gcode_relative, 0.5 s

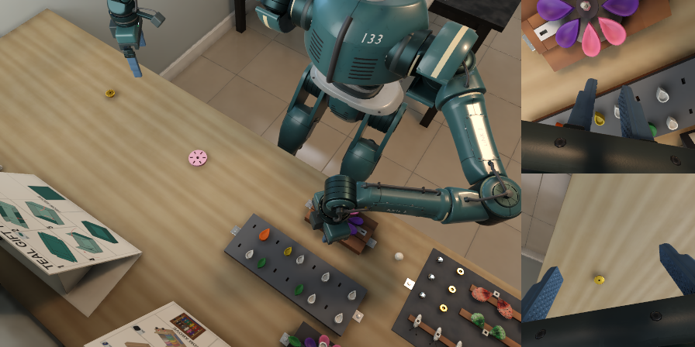R 360 -481 217, 1 0 -100, 76 65 1, 110. L 440 189 89, 0 0 -100, 62 78 0, 26. Base. Camera 806 255 962, -40 -29 -87, -59 81 1

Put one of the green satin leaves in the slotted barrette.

T2 G91 G1 X97.5 Y-60.8 Z-0.2 A0.1 B0.0 C26.8 S26.0
